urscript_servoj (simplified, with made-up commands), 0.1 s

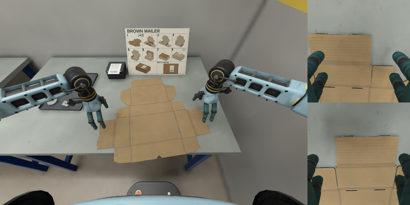R joints 83 55 -92 101 -95 84 39, 473 -244 943, -2 -1 -100, -99 -14 2, 112, tips 19 -66 131, 19 66 131, -19 66 131, -19 -66 131. L joints 81 62 -91 112 -95 84 58, 429 252 942, -4 -1 -100, 99 14 -4, 98, tips 19 57 131, 19 -58 131, -19 -58 131, -19 58 131. Torso joints 741. Base. Head 0 52. Camera 129 0 1434, 61 0 -79, 0 -100 0
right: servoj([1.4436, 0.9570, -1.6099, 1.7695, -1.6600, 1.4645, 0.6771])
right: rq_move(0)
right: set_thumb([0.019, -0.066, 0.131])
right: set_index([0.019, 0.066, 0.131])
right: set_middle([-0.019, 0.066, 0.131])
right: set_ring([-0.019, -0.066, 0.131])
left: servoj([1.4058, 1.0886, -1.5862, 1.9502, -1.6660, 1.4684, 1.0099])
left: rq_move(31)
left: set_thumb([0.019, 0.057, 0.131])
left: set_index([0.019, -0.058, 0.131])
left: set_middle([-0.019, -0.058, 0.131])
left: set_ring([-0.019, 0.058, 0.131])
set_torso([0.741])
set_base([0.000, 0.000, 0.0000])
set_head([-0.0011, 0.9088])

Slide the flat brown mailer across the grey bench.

right: servoj([1.4251, 0.9523, -1.6184, 1.7614, -1.6747, 1.4425, 0.6759])
left: servoj([1.3870, 1.0844, -1.5964, 1.9426, -1.6846, 1.4454, 1.0091])
left: rq_move(72)
left: set_thumb([0.019, 0.046, 0.131])
left: set_index([0.019, -0.047, 0.131])
left: set_middle([-0.019, -0.047, 0.131])
left: set_ring([-0.019, 0.047, 0.131])
